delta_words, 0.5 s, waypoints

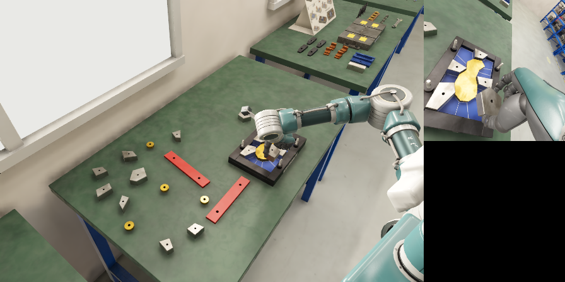R 231 742 737, -5 100 6, 75 0 66, 30, tips 15 15 124, 16 76 126, 6 45 63, -10 42 56, -22 41 51. Base. Camera 1696, 2 69 72, 100 -2 0

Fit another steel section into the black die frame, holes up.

R right 1 down 25 away 3 tipaway 0 close 15t502525495i503474494m500500500r500500500l501499500 B500500500
